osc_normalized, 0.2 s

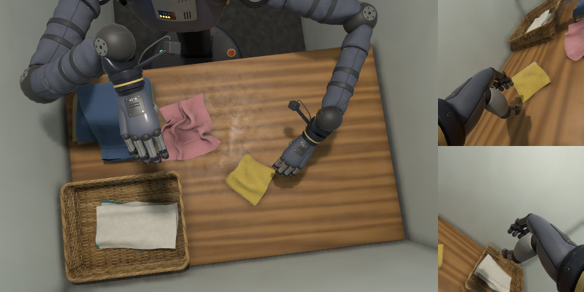R 537 7 482, 47 14 -87, 83 25 50, 40, tips 15 19 124, 21 74 126, 4 74 126, -12 75 122, -27 76 109. L 544 345 113, 19 -15 -97, -77 58 -24, 49, tips 15 -15 124, 21 -79 125, 4 -79 125, -13 -80 122, -28 -82 109. Base. Camera 604 134 1169, -10 0 -100, -2 100 0

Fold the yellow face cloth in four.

[0.000, 0.000, 0.000, 0.000, 0.000, 0.000, 0.17, 0.000, 0.000, 0.000, 0.000, 0.000, 0.000, 0.000, 0.000, 0.000, 0.000, 0.000, 0.000, 0.000, 0.000, 0.000, 0.100, -0.159, -0.092, -0.019, -0.045, 0.021, -0.03, -0.005, 0.057, 0.006, 0.000, -0.019, 0.006, 0.000, 0.000, 0.000, 0.000, 0.000, 0.000, 0.000, 0.000, 0.000, 0.000, 0.000, 0.000]
